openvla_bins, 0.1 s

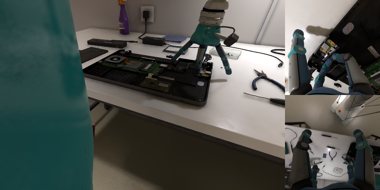R 284 -144 22, 0 82 57, -50 -50 71, 126, tips 0 -73 123, 72 0 123, 0 72 123, -72 0 123. L 178 -90 462, -2 81 59, -48 51 -72, 4, tips 0 8 122, 87 0 116, 0 -9 122, -85 0 117. Camera 211, 0 -82 -57

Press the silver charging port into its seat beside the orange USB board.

128 128 128 128 128 128 255 128 128 128 128 128 128 128 128 128 128 128 128 128 122 124 128 128 128 0 128 128 128 127 128 129 128 128 128 130 128 129
